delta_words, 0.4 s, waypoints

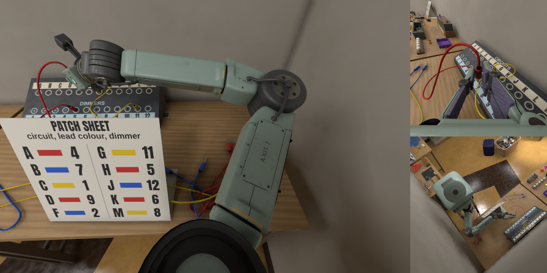R -395 227 459, -78 37 50, 50 -10 86, 15. Base. Head -2 47. Camera 1313, 0 73 68, 100 0 0

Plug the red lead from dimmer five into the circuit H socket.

R left 10 away 60 tipaway 19 ccw 4 tipright 6 close 15 B500499500
